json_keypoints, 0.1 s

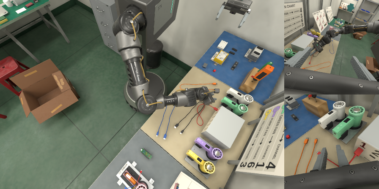R 619 -93 80, 53 61 -60, 76 -65 1, 26. L 448 135 423, 7 -92 -39, -100 -9 3, 110. Base. Camera 476 -669 894, -28 35 -89, 81 59 -2
{"right": {"points": [555.9, -165.8, 151.4, 601.5, -78.1, 79.6, 636.3, -107.7, 80.2]}, "left": {"points": [439.6, 245.0, 469.5, 383.4, 128.7, 425.2, 512.8, 140.6, 420.8]}, "base": [0.0, 0.0, 0.000]}

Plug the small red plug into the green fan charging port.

{"right": {"points": [571.3, -167.8, 144.0, 588.5, -71.2, 70.6, 632.9, -91.2, 71.0]}, "left": {"points": [439.7, 245.0, 469.5, 383.5, 128.8, 425.2, 512.9, 140.6, 420.8]}}
